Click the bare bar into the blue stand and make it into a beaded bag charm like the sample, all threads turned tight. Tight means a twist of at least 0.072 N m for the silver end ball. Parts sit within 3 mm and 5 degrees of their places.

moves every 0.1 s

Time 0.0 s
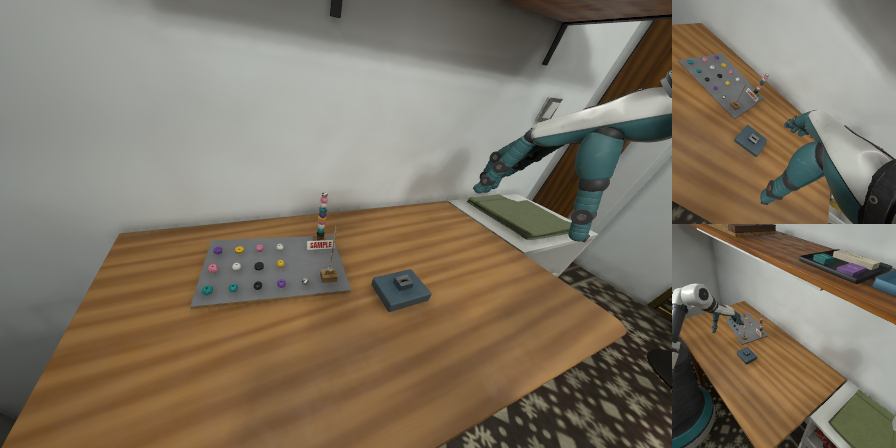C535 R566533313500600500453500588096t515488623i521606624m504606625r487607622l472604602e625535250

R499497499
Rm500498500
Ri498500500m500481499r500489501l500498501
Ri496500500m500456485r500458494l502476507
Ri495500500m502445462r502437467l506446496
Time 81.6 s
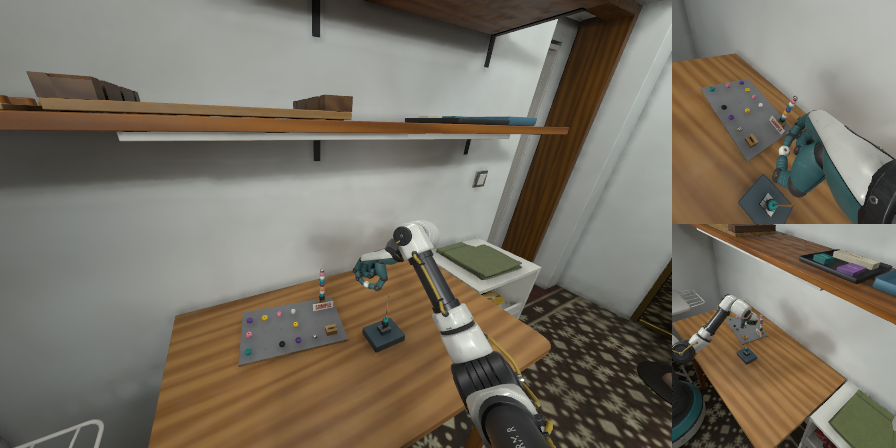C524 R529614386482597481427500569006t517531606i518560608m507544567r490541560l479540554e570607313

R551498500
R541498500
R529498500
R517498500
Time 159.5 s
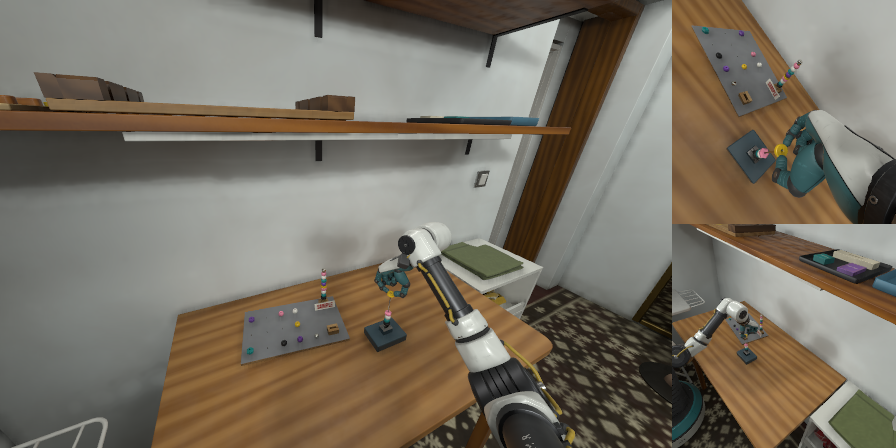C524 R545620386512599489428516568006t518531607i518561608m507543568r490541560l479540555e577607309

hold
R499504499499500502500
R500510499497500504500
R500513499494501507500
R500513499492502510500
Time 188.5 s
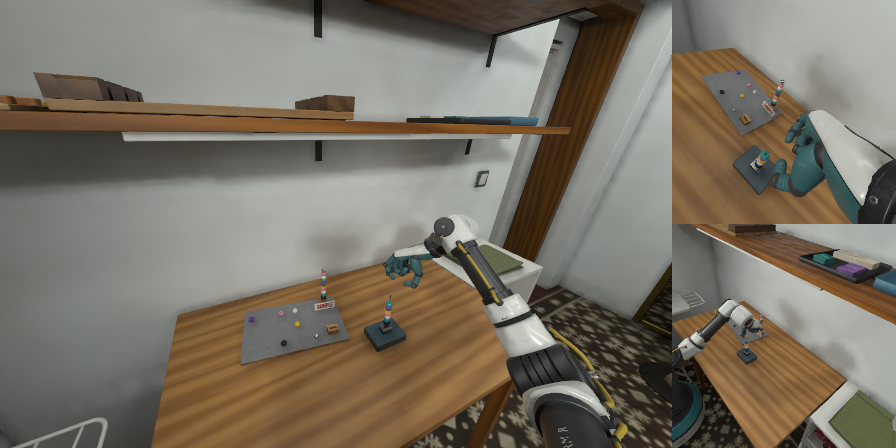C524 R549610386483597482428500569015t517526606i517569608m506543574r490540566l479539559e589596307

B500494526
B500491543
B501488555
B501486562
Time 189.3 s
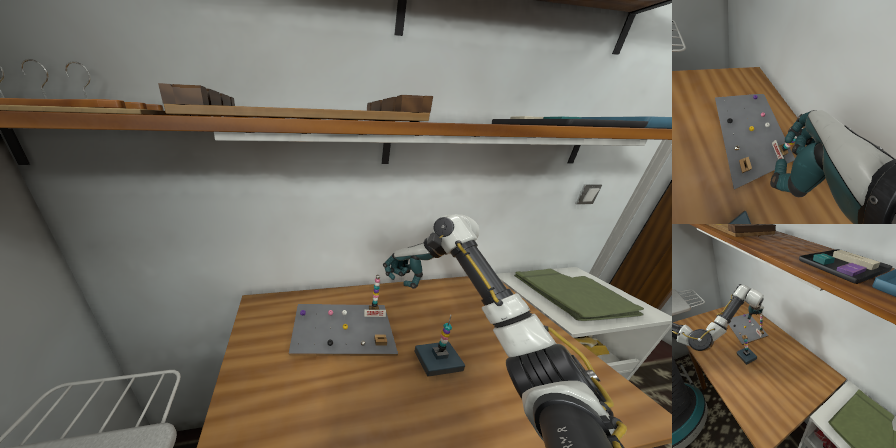C524 R549610386483597481428500569015t517526606i517569608m506543574r490540566l479539559e589596307

B500498513
hold
hold
hold
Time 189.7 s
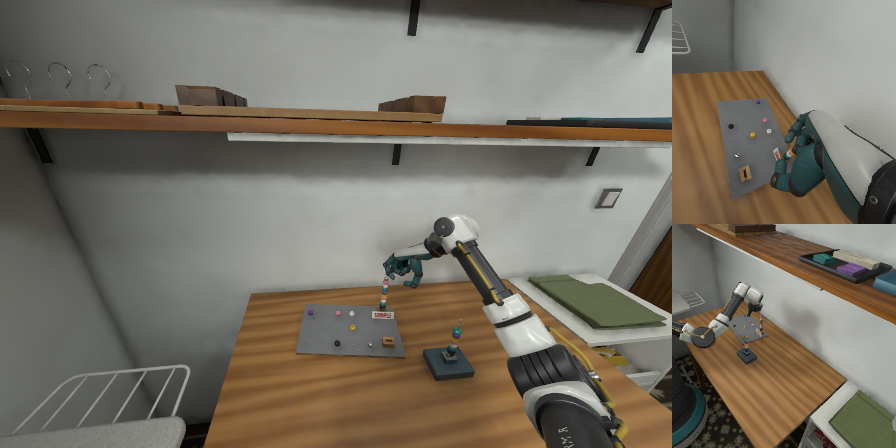C524 R549609386483597482428500569015t517526606i517569608m506543574r490540566l479539559e589596308

hold
hold
hold
hold
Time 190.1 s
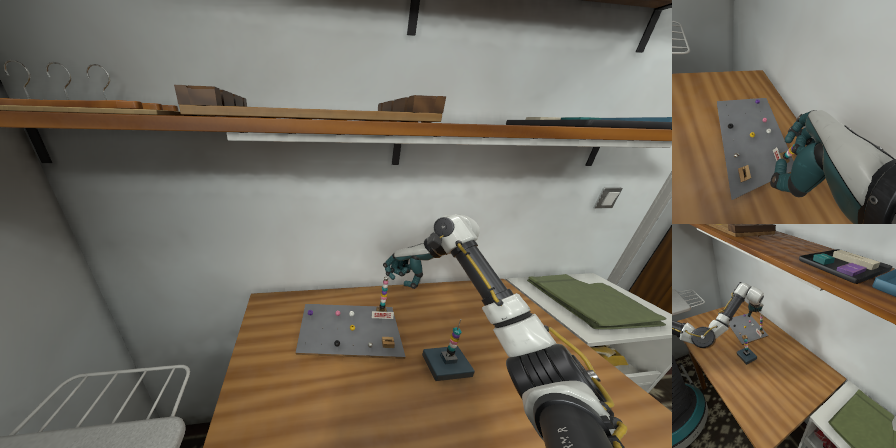C524 R549610386483597481428500569015t517526606i517569608m506543574r490540566l479539559e589596307

R488499503500508500500
R477500507500515500500
R471501509500519500500
R471500510500519500500
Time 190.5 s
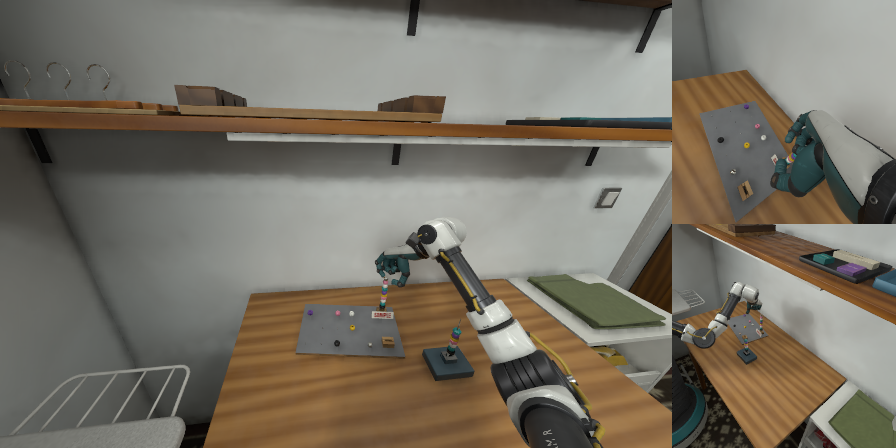C524 R540610389479597485443500582015t517526606i517569608m506543574r490540566l479539559e584601308

R471500510501519500500
R471500510501519500500
R471501509500519500500
R471502509500519500500
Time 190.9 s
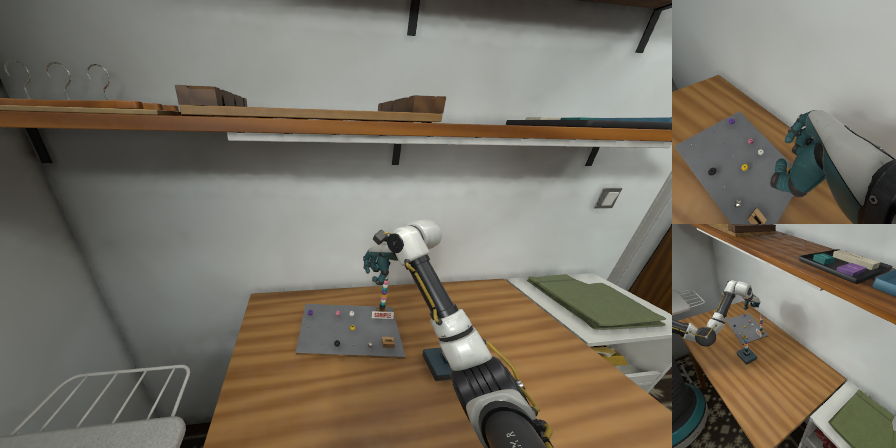C524 R528611394475596491468500595015t517526606i517569608m506543574r490540566l479539559e570609311

R473505509500519499500
R475510509500520499500
R481517508500519499500
R487524506501519500500
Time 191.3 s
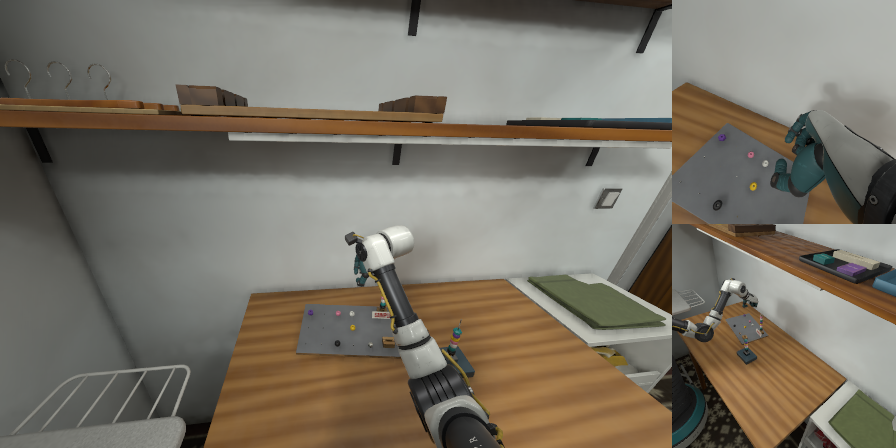C524 R520617398474597498495500600015t517526606i517569608m506543574r490540566l479539559e552616312

R495528504501519500500
R499529502500519500500
R500528502500519499500
R500529502500519499500
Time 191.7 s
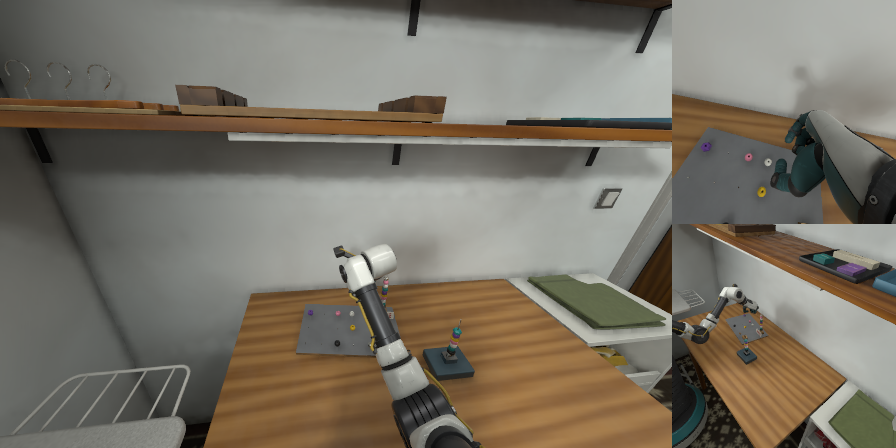C524 R519630400475597505522500597015t517526606i517569608m506543574r490540566l479539559e544623307

R501529501501519499500
R502529501500519500500
R502528502500517500500
R502528502500514500500
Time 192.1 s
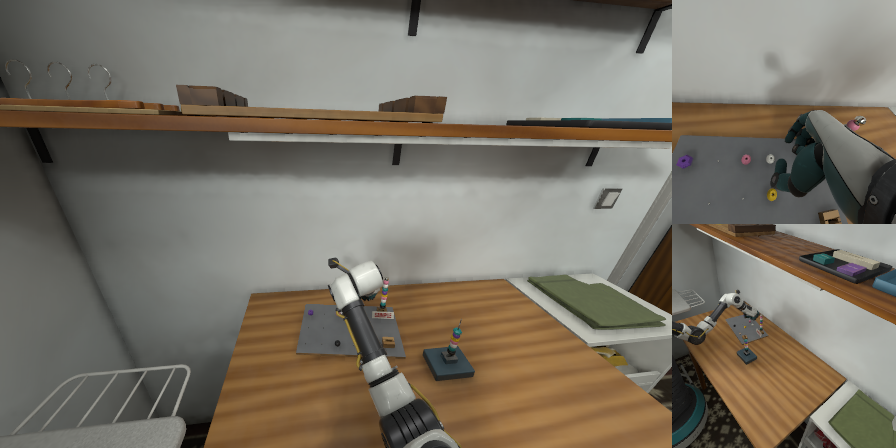C524 R520642402477597511546501589015t517526606i517569608m506543574r490540566l479539559e538627302

R503526501501509500500
R503522501
R503514501
R501506500
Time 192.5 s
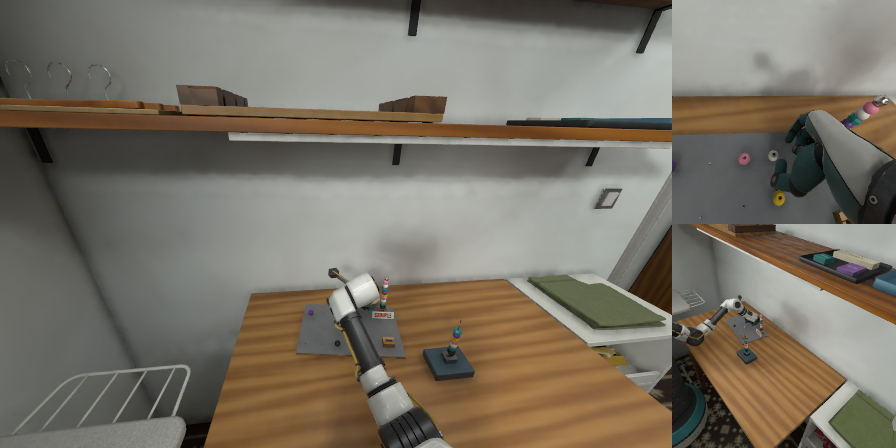C524 R521651403477596513551500586015t517526606i517569608m506543574r490540566l479539559e538629300

R500501499
hold
hold
hold
R495510501
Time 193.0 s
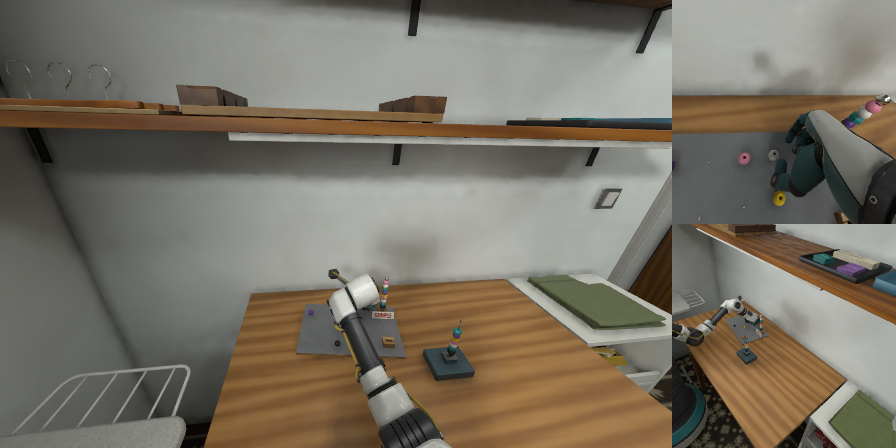C524 R521651403477596513551500586015t517526606i517569608m506543574r490540566l479539559e538630300

R492521503
R493521502
R497512500
hold
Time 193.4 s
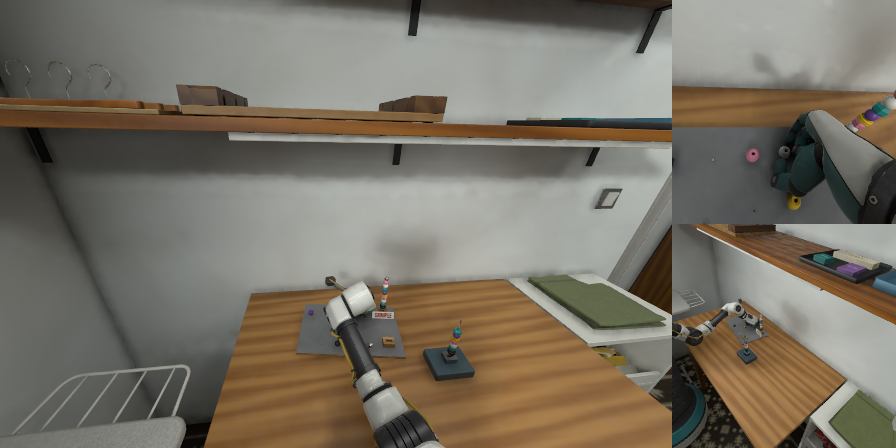C524 R519659404477597513551500586015t517526606i517569608m506543574r490540566l479539559e536630299

R500500498
hold
hold
Rt500505500i500495500
hold
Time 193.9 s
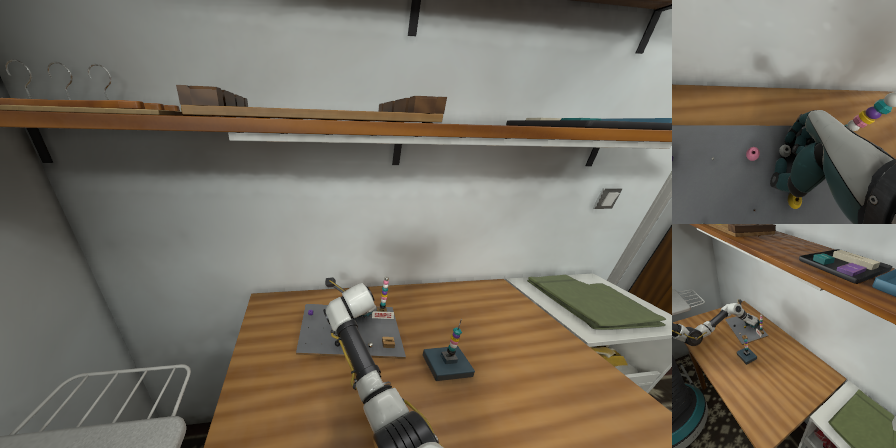C524 R519660404477596513551500586014t517526606i517568608m506543574r490540566l479539559e536630299

hold
Ri500495500
Ri501495500
Rt500497500i501495500
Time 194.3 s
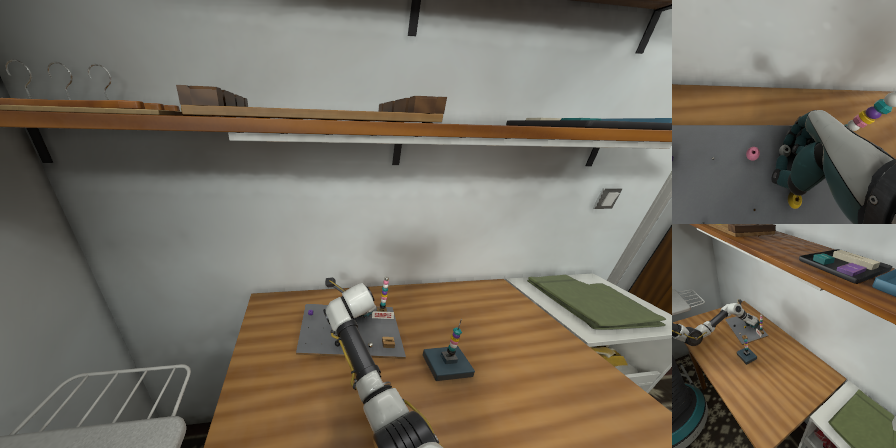C524 R519660404477596513551500586007t517531606i518562608m506543574r490540566l479539559e536630299

Rt500498500i500499500
Rt500501499i500499499m500500499
Rt500505499i500496498m500500497r500500497l500500498
Ri501496498l501500497
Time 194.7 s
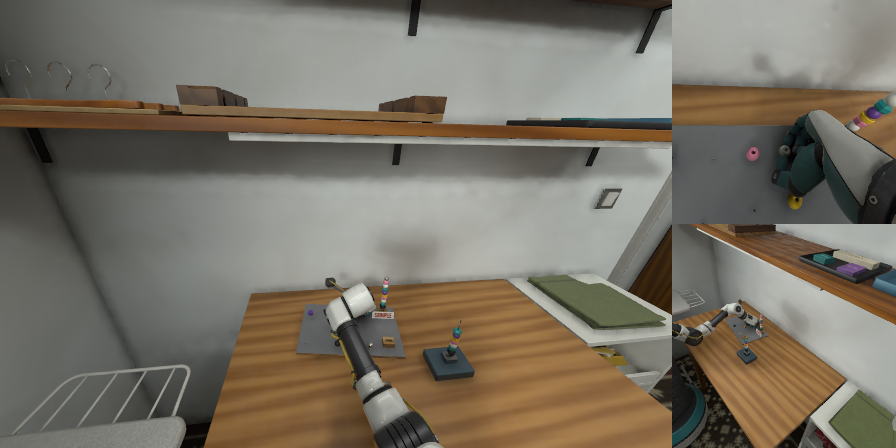C524 R519660404477596513551500586006t517530606i518560607m506543573r490540565l479539559e536630299

R500496499t501505499i501495498m500500497r500500497
R500492499i501495498m500500497r500500497l501501497
R499484499t500503499i500496499m500500497
R499475499t500501499i500497499m500500497r500500497l500500498
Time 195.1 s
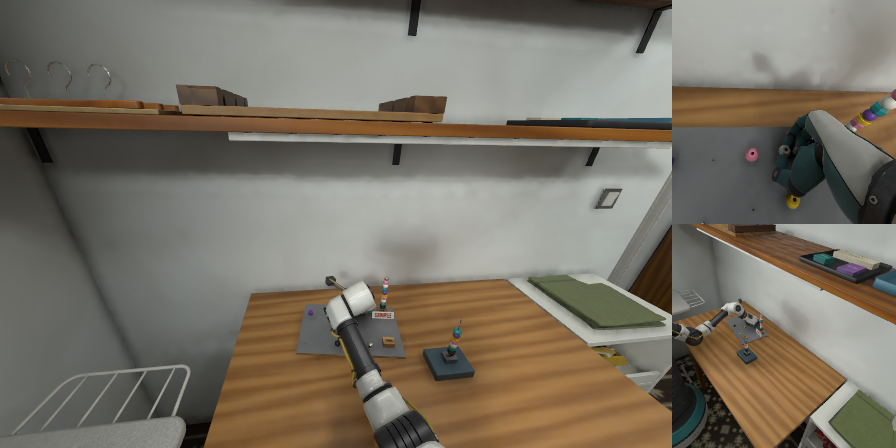C524 R519657404477596513551500586005t518532606i518560608m506543569r490540561l479540555e536630299

R499469498500499499500m500500497r500501498l500501498
R498467497500497499500m500501498l500501499
R498467496500492500500m500501500r500501500
R498467495500486500500
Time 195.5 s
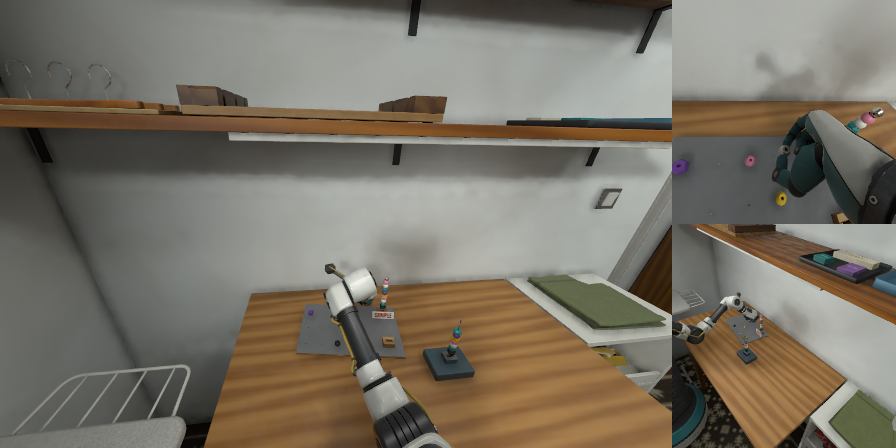C524 R519645403477597512546500589005t518532606i518560608m506544566r490541559l479541554e536628302

R498467495500482500500
R497467495500481500500
R497467495500481500500
R497468494499481500500
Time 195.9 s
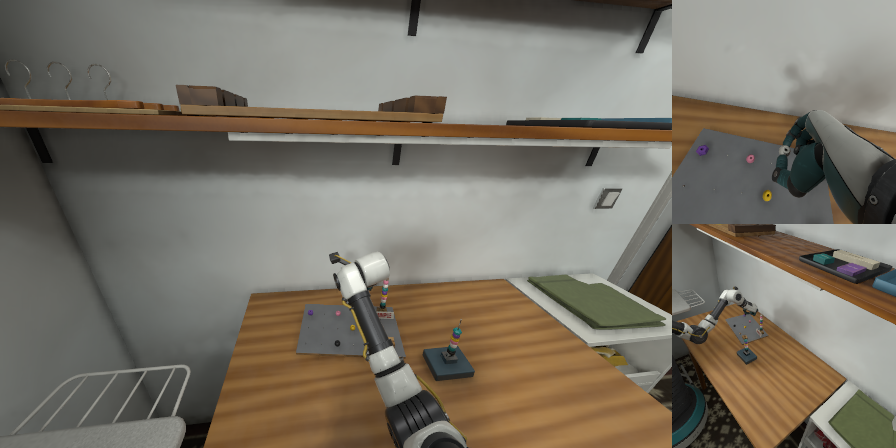C524 R517632401475597506522499598005t518532606i518560608m506544567r490541560l479541554e542625305

R497467494499481500500
R497466494500481500500l500500501
R501468493500481500500
R506470491500481500500
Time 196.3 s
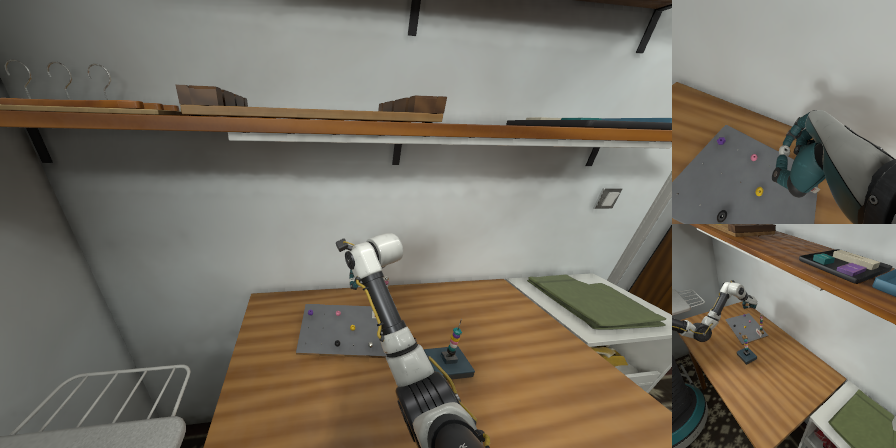C524 R517620399475597499495500600005t518532606i518560608m506544567r490541560l478541554e547618311

R513474490500481501500
R520481488500481501500t500502499i501496498l500500499
R526488488500481500500i501495498m500500499r500501499
R528493488500481500500t499503499m500500498r500501498l500500498
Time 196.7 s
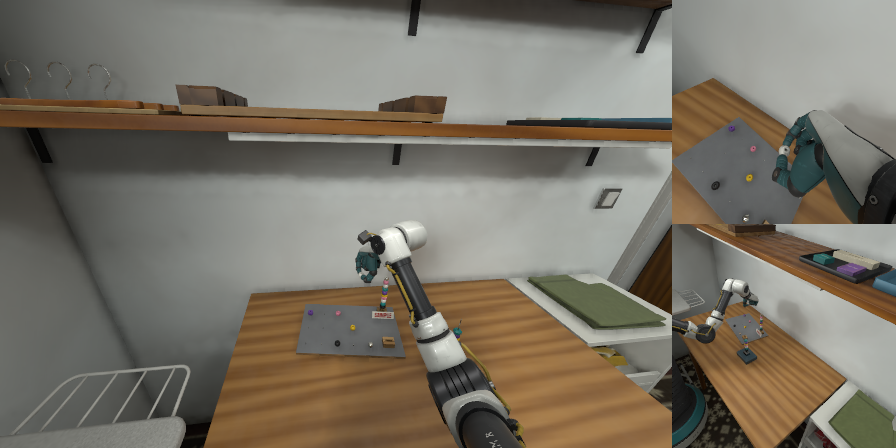C524 R524612394476597492468500595005t518532606i518560608m506544567r490542560l478541554e562612313

R528495488500480500500i501494497m500500497r500501498
R528496487500481501500t500504498r500501498l500501498
R528496487500481501500m500501498r499501498
R529496488499481500500t500503498
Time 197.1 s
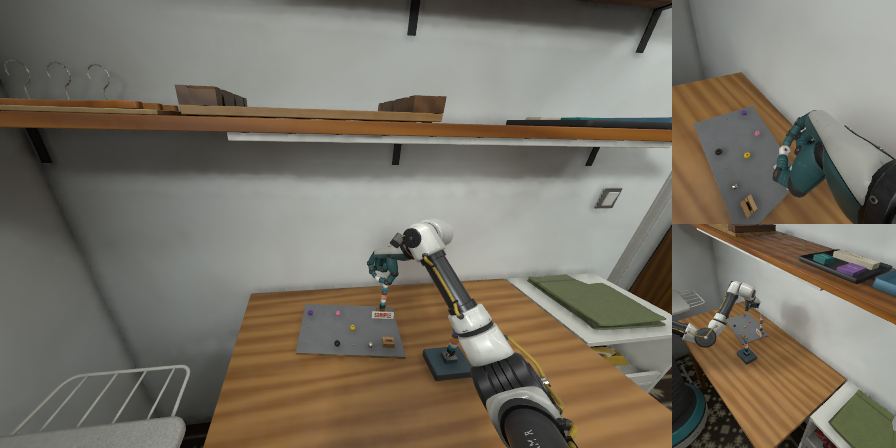C524 R536611390480597486442500582005t517532606i518560608m506544564r490543557l478542552e579604310

R528496488499484500500i501495498
R528496488500488500500t500500499i501497498
R523496489500492500500m500499502r500499502l501499501
Rm500499503l501499502
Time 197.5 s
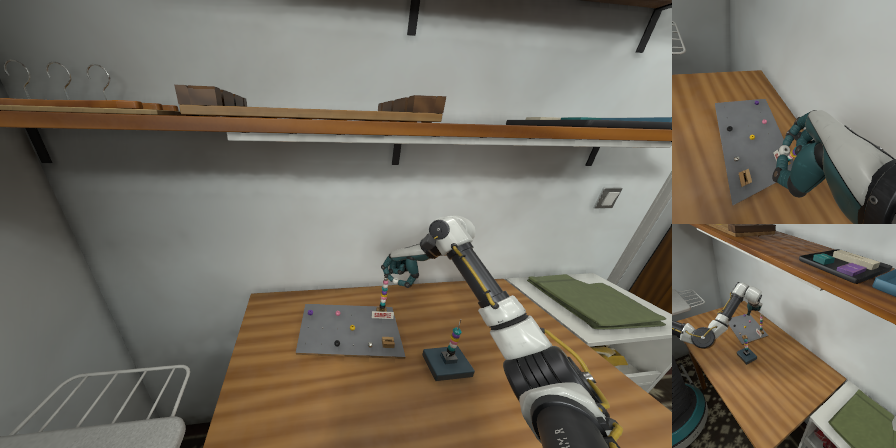C524 R547610385483597482428500570006t517532606i519560608m506545564r489543557l478542552e589596307

Rm500499503r500499503
Ri500497499m500500502l501499502
R499498499
B500500499
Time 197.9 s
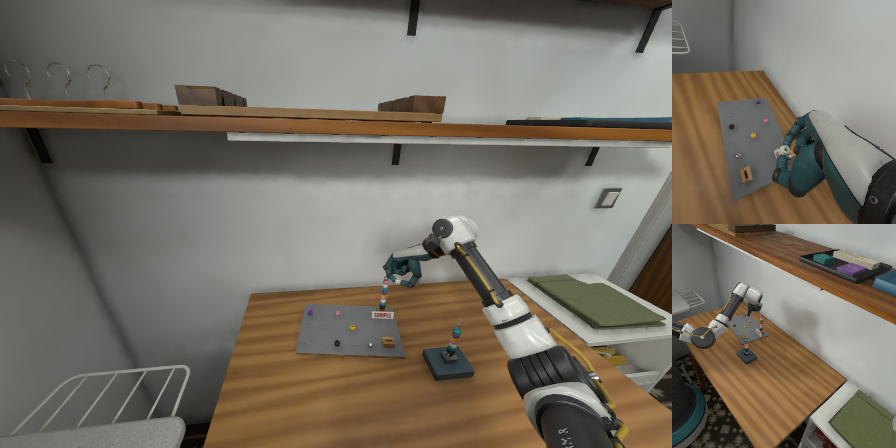C524 R548610385483597482428500569006t517532606i518560608m506544567r490542560l479540554e590596307

B500502490
B500505474
B500508457
B500510445
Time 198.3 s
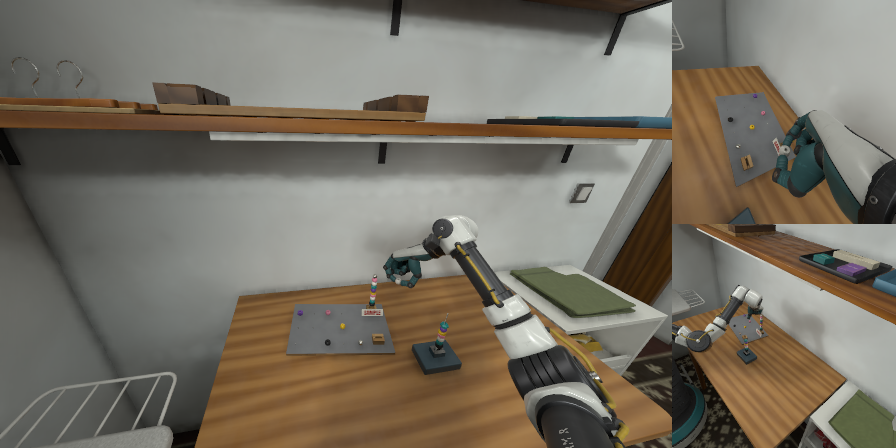C524 R548610385483597481428500569006t517532606i518560608m506544567r490542560l479540554e589596306

B500512438
B499512439
B499510447
B500507461
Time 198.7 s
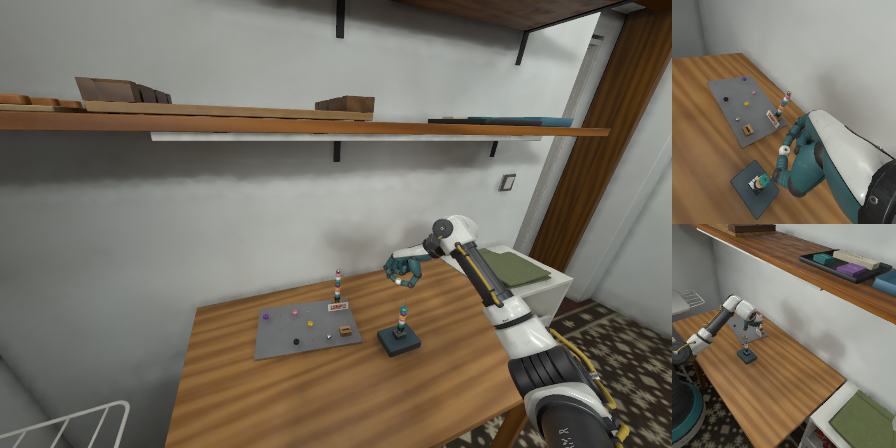C524 R548610385483597482428500569006t517532606i518560608m506544567r490542560l479540554e590596308

B500504477
hold
hold
hold
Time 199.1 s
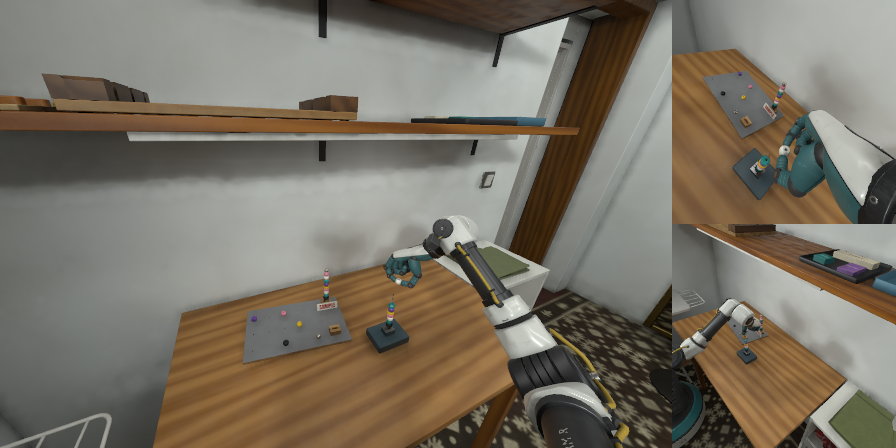C524 R548610385483597482428500569006t517532606i518560608m506544567r490542560l479540554e589596307

hold
hold
hold
hold
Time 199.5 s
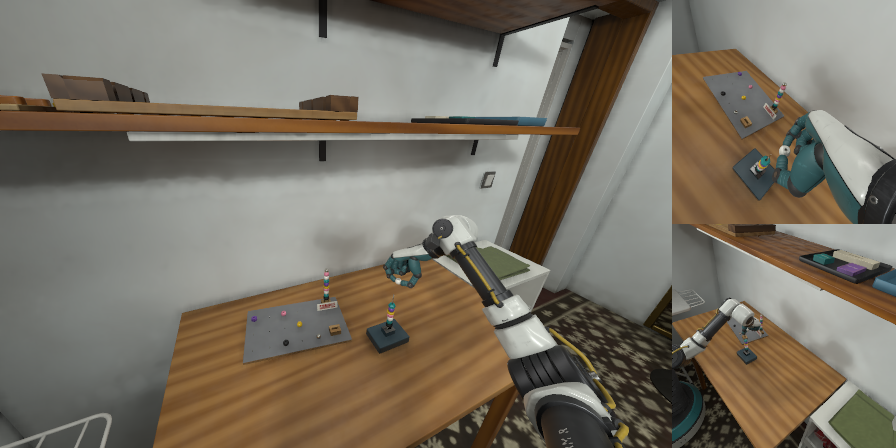C524 R548610385483597482428500569006t517532606i518560608m506544567r490542560l479540554e589596307

hold
R500504500
R500508502500501501500
R500508502
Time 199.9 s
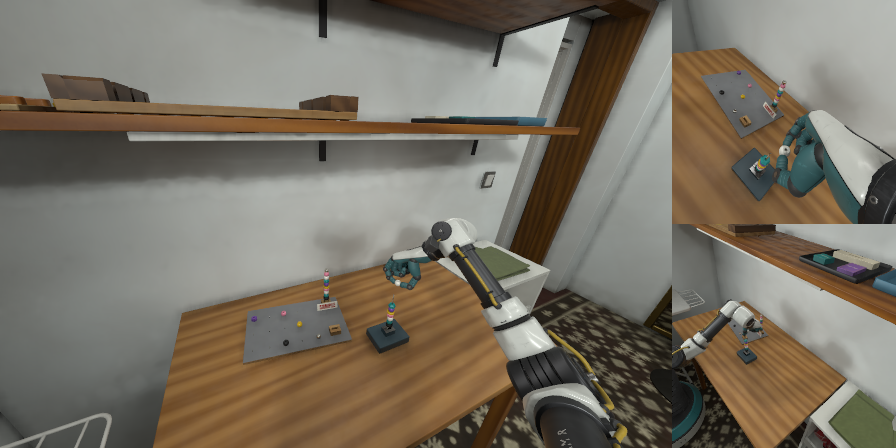C524 R548612386482597482428500570006t517532606i518560608m506544567r490542560l479540554e589597307

R500505501
hold
hold
R500498498
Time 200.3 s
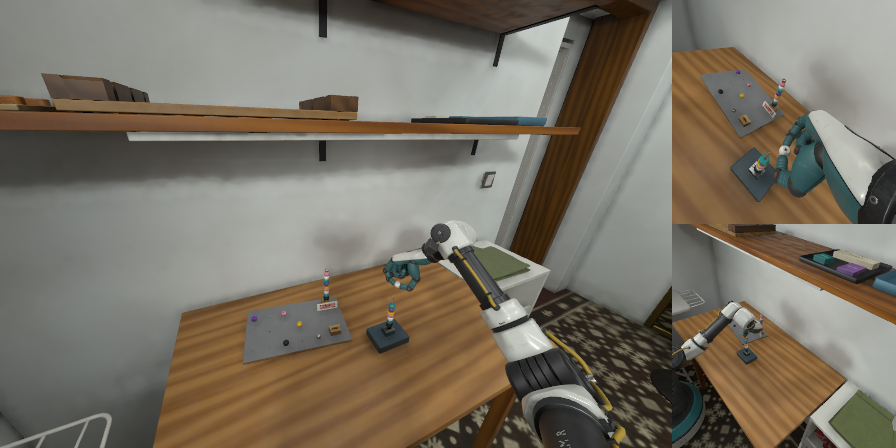C524 R548614386482597482428500570006t517532606i518560608m506544567r490542560l479540554e589597307

hold
hold
hold
R496501495
R494503491
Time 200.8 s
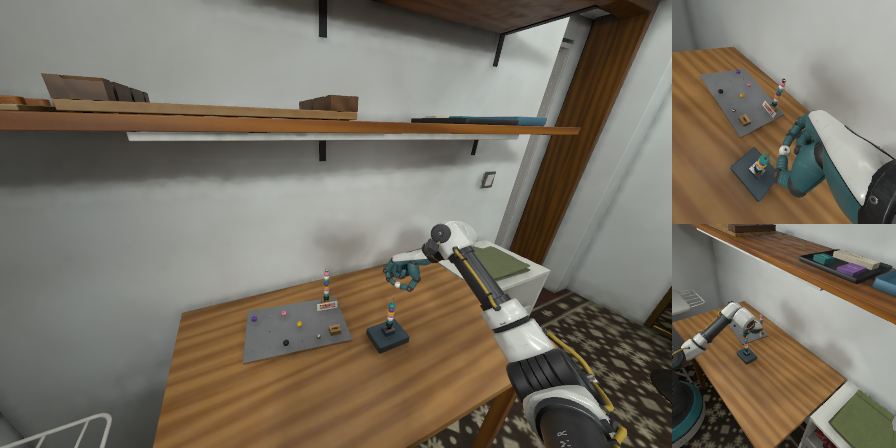C524 R548614386482597482428500570006t517532606i518560608m506544567r490542560l479540554e590597306

R493503490
R495502491
R496502494
R498502497
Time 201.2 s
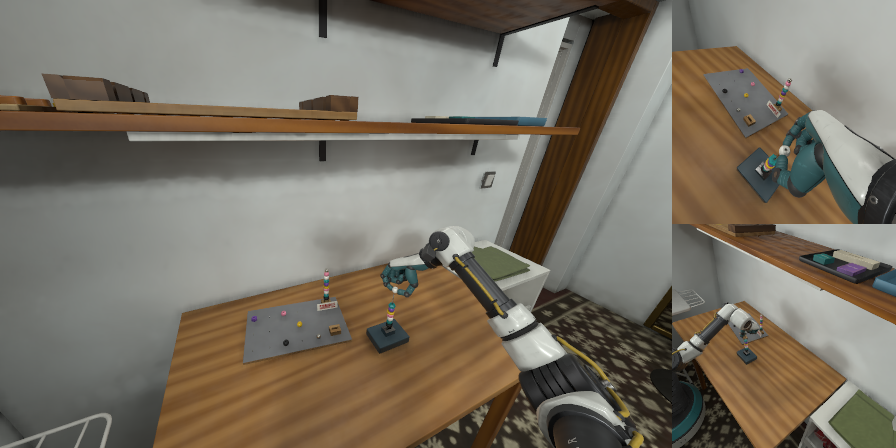C524 R546616383482597482428500570006t517532606i518560608m506544567r490542560l479540554e593597304

R499501499
hold
R499499498
hold
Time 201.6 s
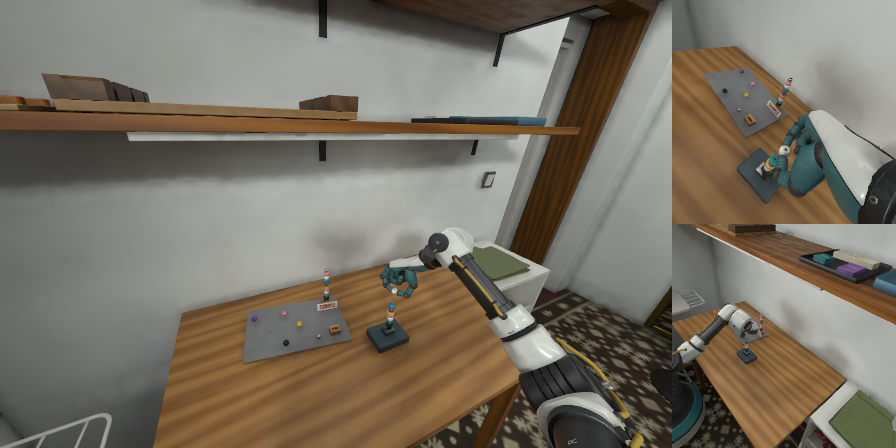C524 R546617383482597482428500570006t517532606i518560608m506544567r490542560l479540554e593598303

hold
hold
R500499499
R499501498
R499502498
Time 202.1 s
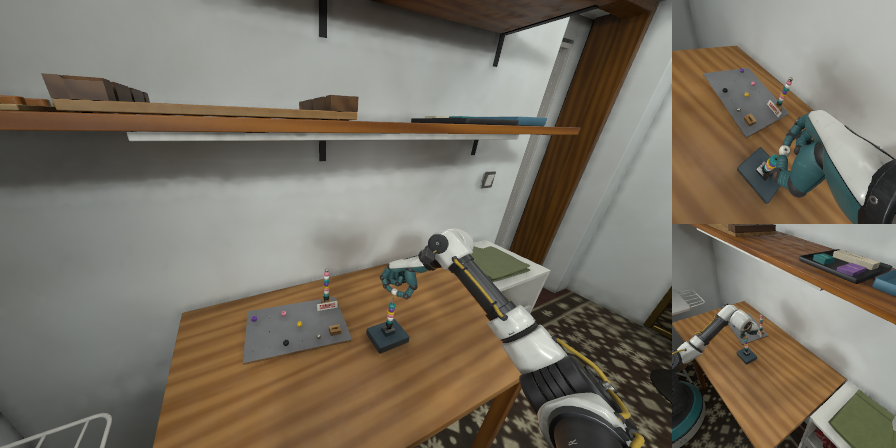C524 R546618383482597481428500570006t517532606i518560608m506544567r490542560l479540554e593598303

R499502498
R500501499
R500502499
R499502498
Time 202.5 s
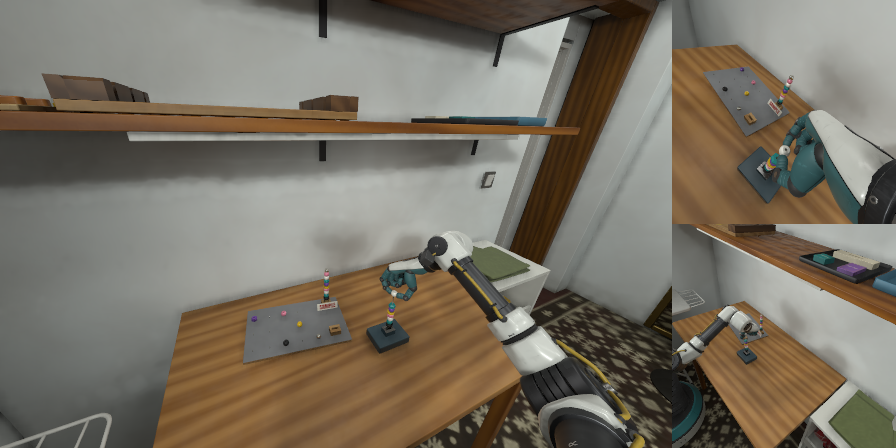C524 R546619383482597482428500570006t517532606i518560608m506544567r490542560l479540554e593598303

R499500498
hold
hold
R500506498
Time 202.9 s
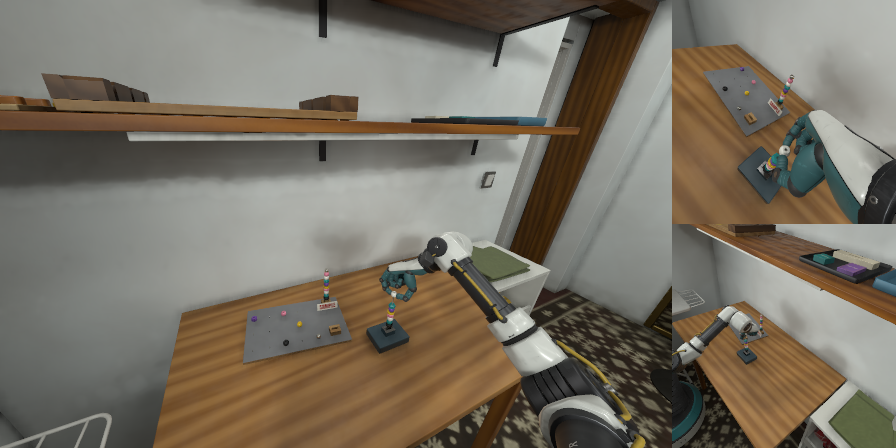C524 R546620383482597482428500570006t517532606i518560608m506544567r490542560l479540554e593598303

R500513498
R500515498
R499513498i501496498m500500501
R499507498t500501500
